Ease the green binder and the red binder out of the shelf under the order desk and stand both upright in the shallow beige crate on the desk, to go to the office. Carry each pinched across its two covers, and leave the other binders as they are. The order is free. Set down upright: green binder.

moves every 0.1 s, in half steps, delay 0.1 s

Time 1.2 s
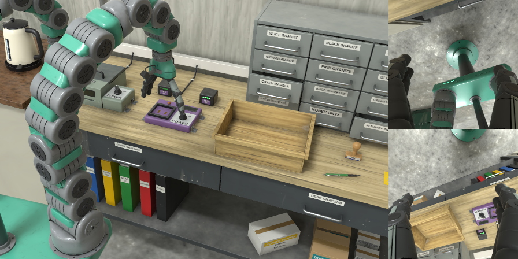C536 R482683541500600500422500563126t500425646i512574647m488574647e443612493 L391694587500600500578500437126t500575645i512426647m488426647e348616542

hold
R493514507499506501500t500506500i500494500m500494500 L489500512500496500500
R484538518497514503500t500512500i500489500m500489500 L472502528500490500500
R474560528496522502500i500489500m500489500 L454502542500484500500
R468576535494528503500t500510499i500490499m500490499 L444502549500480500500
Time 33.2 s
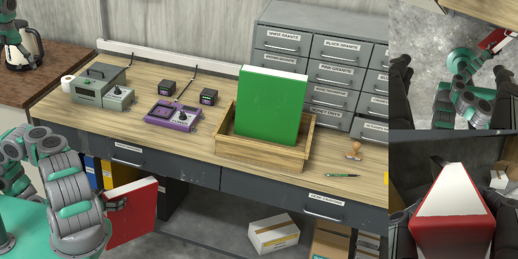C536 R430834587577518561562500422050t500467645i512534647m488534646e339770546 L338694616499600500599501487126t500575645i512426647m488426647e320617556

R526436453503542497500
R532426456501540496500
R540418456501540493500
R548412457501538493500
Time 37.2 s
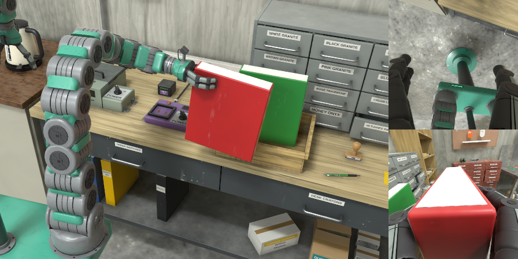C536 R524674563593507464464500407050t500467645i512534647m488534646e432636543 L338694616499600500599501487126t500575645i512426647m488426647e320617556

R583442549498496496500
R588460558500494497500
R588472564500494497500
R587498565498494496500m500474494
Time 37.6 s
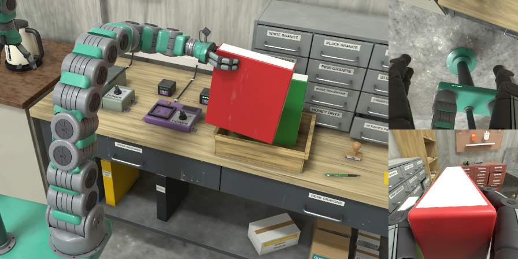C536 R544661574593507465465500406050t500467645i512534647m488534646e443635548 L338694616499600500599501487126t500575645i512426647m488426647e320617556

R581524563498492496500
R562552554
R541574538
R518582519
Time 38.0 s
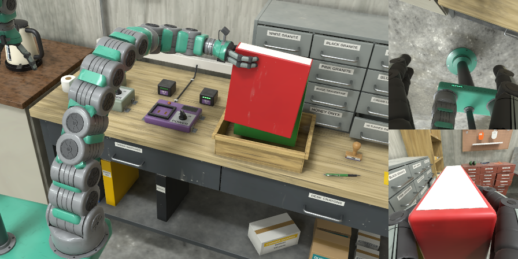C536 R559665585594506467467500406050t500467645i512534647m488534646e456643559 L338694616499600500599501487126t500575645i512426647m488426647e320617556

R505586507e504538522
R497580500e501534520
R500576500e502534521
R499558501500498500500e504528517
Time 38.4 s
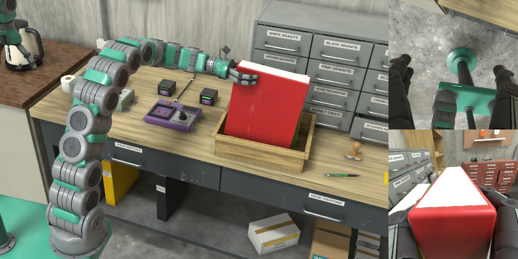C536 R561685587595505468468500405050t500467645i512534647m488534646e459652565 L338694616499600500599501487126t500575645i512426647m488426647e320617556

R499544501
R500536500
R500532500
R500526500
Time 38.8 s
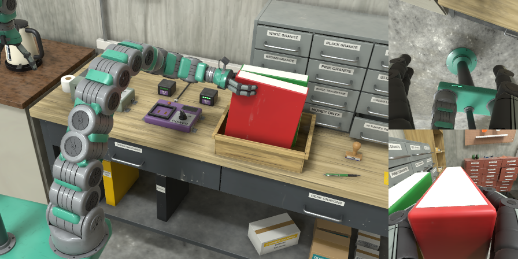C536 R561694587595506469469500405050t500467645i512534647m488534646e459657567 L338694616499600500599501487126t500575645i512426647m488426647e320617556

R500522500
R496518502
R492516500498500496500
R493510502
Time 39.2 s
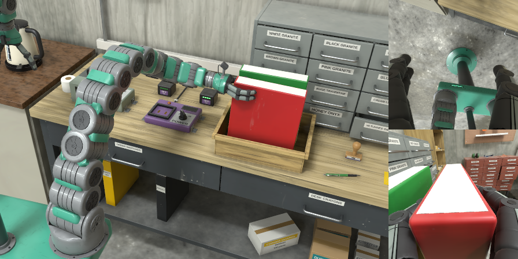C536 R560699587595505469469500405050t500467645i512534646m488534646e460659569 L338694616499600500599501487126t500575645i512426647m488426647e320617556

R497502500
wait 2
R500500500t500527491i500476494m500477495
Rt500512498i500490499m500490499
Rt500499500i500501500m500501500
